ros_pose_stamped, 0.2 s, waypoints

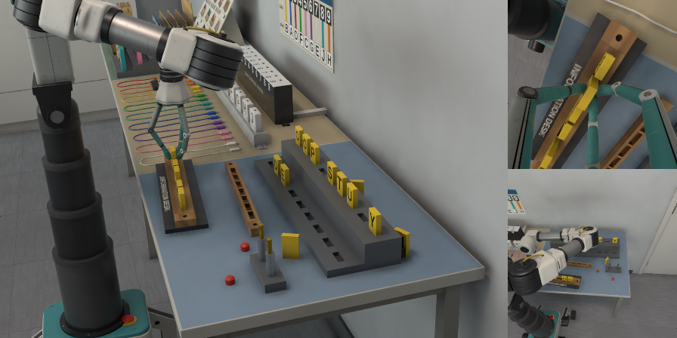R 276 -49 77, -6 -1 -100, 100 -7 -6, 8, tips 0 -15 199, 7 5 198, -6 5 198. Base. Camera 102 -1774 813, 19 89 -42, 97 -24 -6
pose: {position: {x: 0.2760, y: -0.0488, z: 0.0766}, orientation: {x: -0.731, y: -0.682, z: 0.026, w: 0.019}}
gripper: {position: 0.0078}
thumb: {thumb_x: 0.0000, thumb_y: -0.0149, thumb_z: 0.1993}
index: {index_x: 0.0065, index_y: 0.0046, index_z: 0.1977}
middle: {middle_x: -0.0062, middle_y: 0.0049, middle_z: 0.1977}
base: {forward: 0.0000, left: 0.0000, turn_left: 0.000}

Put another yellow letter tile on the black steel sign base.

pose: {position: {x: 0.2775, y: -0.0488, z: 0.0701}, orientation: {x: -0.735, y: -0.677, z: 0.035, w: 0.016}}
gripper: {position: 0.0000}
thumb: {thumb_x: 0.0000, thumb_y: 0.0010, thumb_z: 0.1943}
index: {index_x: 0.0045, index_y: -0.0054, index_z: 0.1957}
middle: {middle_x: -0.0055, middle_y: -0.0049, middle_z: 0.1956}
